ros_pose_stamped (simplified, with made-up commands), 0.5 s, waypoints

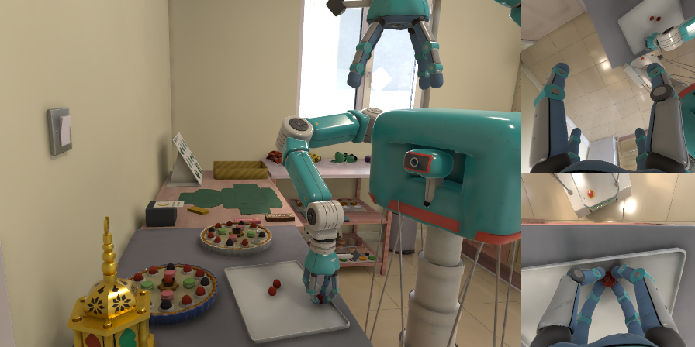R 421 -33 782, 0 0 -100, 91 41 0, 17, tips 0 -15 123, 16 0 123, 0 16 123, -15 0 123. L 523 220 1296, 0 0 -100, 0 -100 0, 126, tips 0 73 123, 73 0 123, 0 -73 123, -73 0 123. Base. Camera 952 605 1272, -47 -85 -21, -88 48 2
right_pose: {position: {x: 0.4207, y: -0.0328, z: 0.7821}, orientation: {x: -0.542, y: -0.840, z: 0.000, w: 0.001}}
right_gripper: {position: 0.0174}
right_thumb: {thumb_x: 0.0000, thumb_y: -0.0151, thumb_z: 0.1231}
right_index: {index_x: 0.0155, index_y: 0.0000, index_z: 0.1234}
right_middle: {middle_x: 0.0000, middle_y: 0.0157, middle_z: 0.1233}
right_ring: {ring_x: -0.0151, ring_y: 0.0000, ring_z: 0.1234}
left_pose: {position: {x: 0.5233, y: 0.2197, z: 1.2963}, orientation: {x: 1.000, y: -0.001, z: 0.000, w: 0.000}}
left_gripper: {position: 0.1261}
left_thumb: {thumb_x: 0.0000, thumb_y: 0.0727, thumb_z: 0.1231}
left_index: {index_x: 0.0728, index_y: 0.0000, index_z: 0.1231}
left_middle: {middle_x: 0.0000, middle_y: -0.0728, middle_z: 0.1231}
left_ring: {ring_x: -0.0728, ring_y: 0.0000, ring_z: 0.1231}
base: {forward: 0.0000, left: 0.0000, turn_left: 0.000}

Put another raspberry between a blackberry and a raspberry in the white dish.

right_pose: {position: {x: 0.4210, y: -0.0387, z: 0.8050}, orientation: {x: -0.542, y: -0.840, z: 0.001, w: 0.001}}
right_gripper: {position: 0.0021}
right_thumb: {thumb_x: 0.0000, thumb_y: -0.0121, thumb_z: 0.1217}
right_index: {index_x: 0.0101, index_y: 0.0000, index_z: 0.1209}
right_middle: {middle_x: 0.0000, middle_y: 0.0104, middle_z: 0.1209}
right_ring: {ring_x: -0.0108, ring_y: 0.0000, ring_z: 0.1211}
left_pose: {position: {x: 0.5232, y: 0.2196, z: 1.2963}, orientation: {x: 1.000, y: -0.001, z: 0.000, w: 0.000}}
